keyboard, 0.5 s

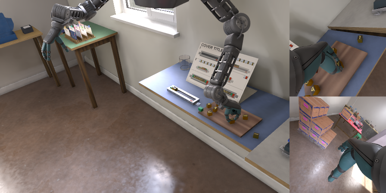R -544 461 1184, 0 100 0, -69 0 -72, 96, tips 15 -12 123, 21 106 124, 4 106 125, -13 107 122. L 357 865 965, 0 100 -1, -98 0 -20, 10, tips 15 -29 124, 15 -63 125, 7 -43 71, -10 -40 62. Base. Camera 891, -8 56 83, 99 14 0

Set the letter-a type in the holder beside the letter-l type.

L> r13 e1 x10 middle 0 0 -4 ring 0 -1 -4
